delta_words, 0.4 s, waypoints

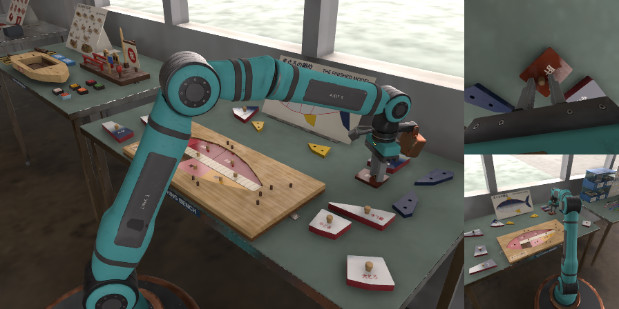R 409 640 983, 0 100 0, -17 0 99, 25. Base. Camera 663, -1 49 87, 100 3 0

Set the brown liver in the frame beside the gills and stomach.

R left 1 up 9 tipaway 0 close 25 B500500500
